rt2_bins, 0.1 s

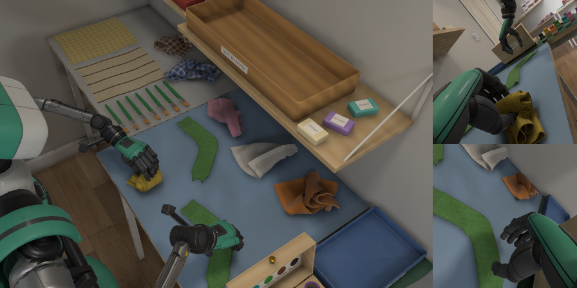R 463 -326 83, 0 0 -100, 99 11 0, 42, tips 15 18 124, 21 75 125, 4 76 125, -13 76 122, -27 78 109. L 429 25 42, 15 -55 -82, -23 79 -57, 24, tips 15 -28 124, 21 -67 125, 4 -67 125, -12 -66 122, -27 -68 109. Base. Camera 144 -751 1092, 39 54 -75, 82 -58 1

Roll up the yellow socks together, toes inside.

0 128 128 128 128 128 128 142 128 128 128 128 128 128 128 128 128 128 128 128 128 128 128 127 130 128 135 130 128 174 128 128 128 128 127 128 128 127 128 128 126 128 128 127 128 128 128 128
